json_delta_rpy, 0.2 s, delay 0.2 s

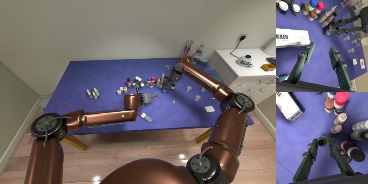R 654 -500 83, 17 26 -95, 85 -53 1, 28. L 581 -319 133, 32 -70 -64, -56 -68 47, 50. Camera 190 -32 781, 57 -26 -78, -41 -91 0

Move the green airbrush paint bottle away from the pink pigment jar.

{"right": {"position": {"x": -1.0, "y": 1.5, "z": -1.1}, "grip": 0.17}, "left": {"position": {"x": 2.7, "y": -10.8, "z": -5.9}, "rotation": {"roll": 1.3, "pitch": -7.4, "yaw": -5.0}}}
